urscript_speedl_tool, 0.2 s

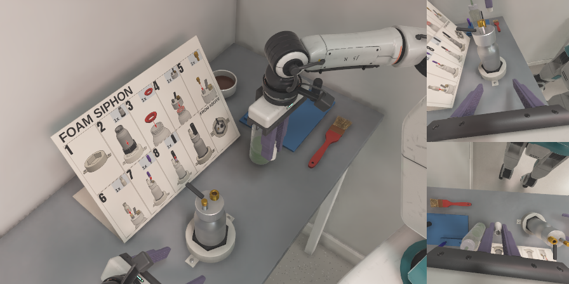R 120 727 567, 1 100 0, -68 1 -73, 21. L -72 845 353, 47 69 55, 76 0 -65, 86. Base. Camera 909, -1 78 63, 100 1 0

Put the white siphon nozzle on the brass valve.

speedl(in_tool([0.003, 0.222, -0.087, -0.04, 0.00, -0.58]), a=5) # right
rq_move(232) # right
speedl(in_tool([0.000, 0.000, 0.000, 0.00, 0.00, 0.00]), a=5) # left
rq_move(85) # left
set_base([0.000, 0.000, 0.00])
